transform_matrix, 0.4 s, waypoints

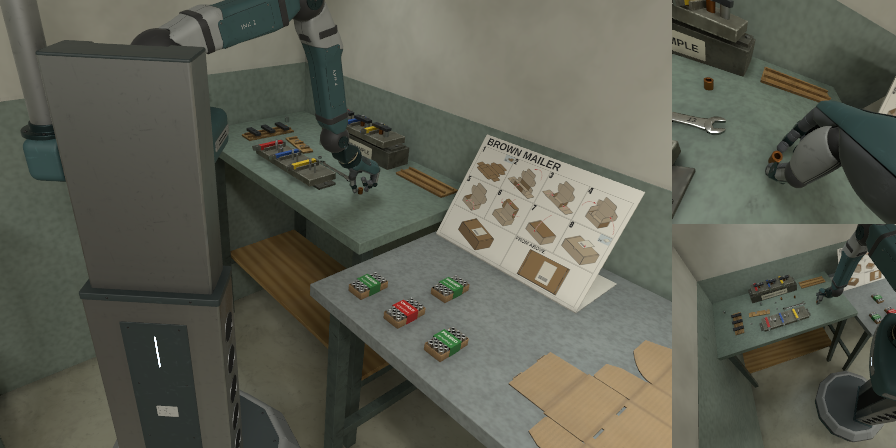R 455 -409 869, 29 10 -95, 33 -94 0, 10, tips 15 29 124, 15 64 126, 7 44 74. Base. Camera -932 -358 1536, 87 1 -50, 4 -100 4
matrix: 0.900 0.330 0.286 0.455 0.315 -0.944 0.098 -0.409 0.302 0.002 -0.953 0.869; gripper: 0.010; thumb: 0.015 0.029 0.124; index: 0.015 0.064 0.126; middle: 0.007 0.044 0.074
base: 0.000 0.000 0.000

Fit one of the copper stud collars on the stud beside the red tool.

matrix: 0.900 0.329 0.286 0.456 0.314 -0.944 0.098 -0.410 0.302 0.002 -0.953 0.869; gripper: 0.000; thumb: 0.015 0.034 0.124; index: 0.016 0.057 0.126
